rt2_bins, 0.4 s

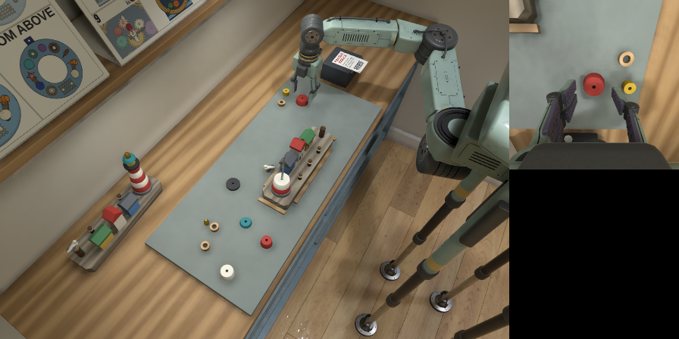R 709 -177 68, 0 0 -100, 100 0 0, 60. Base. Camera 320 730 977, 32 -48 -82, -84 -54 -1

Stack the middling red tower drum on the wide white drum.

0 128 129 120 128 128 128 128 128 128 128
